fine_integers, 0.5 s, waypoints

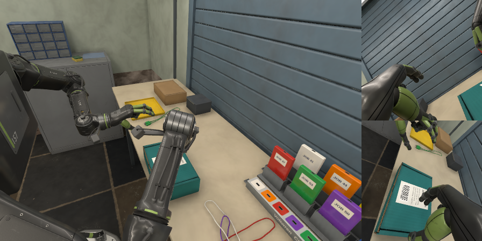R 471 -94 138, -2 -9 -100, 36 93 -9, 68, tips 15 5 125, 23 89 126, 6 89 126, -10 40 66, -21 39 59. L 445 145 153, 82 -5 -57, -56 5 -82, 83, tips 15 3 125, 24 -95 125, 7 -95 125, -10 -40 66, -22 -39 59. Base. Camera 298 -510 592, 36 76 -55, 91 -42 2
47109,-9428,13751,-5682,-30828,1420,6842,1469,532,12499,2346,8886,12563,624,8864,12562,-977,4012,6612,-2103,3947,5945,44542,14464,15327,-15775,17082,-8868,8330,1494,287,12471,2353,-9548,12538,671,-9539,12524,-1001,-3994,6621,-2165,-3877,5944,0,0,0

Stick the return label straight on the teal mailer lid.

45204,-17182,17675,-8972,-30054,64,8278,1476,-236,12461,2336,9561,12521,619,9564,12509,-1017,4060,6550,-2075,3950,5952,44541,14292,15345,-15776,17079,-8861,8299,1502,276,12474,2350,-9569,12534,668,-9560,12524,-1010,-3968,6537,-2141,-3871,5948,-5,-2,0
